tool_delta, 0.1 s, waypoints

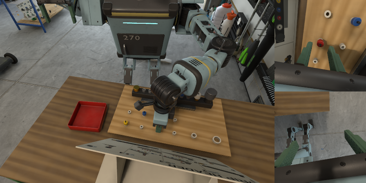R -344 305 714, 0 100 0, -100 0 7, 110. L 83 568 332, 0 100 0, 21 0 98, 38. Base. Camera 629, -1 74 67, 100 1 0

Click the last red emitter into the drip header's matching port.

R500500500 L500500520500500500500 B500500500
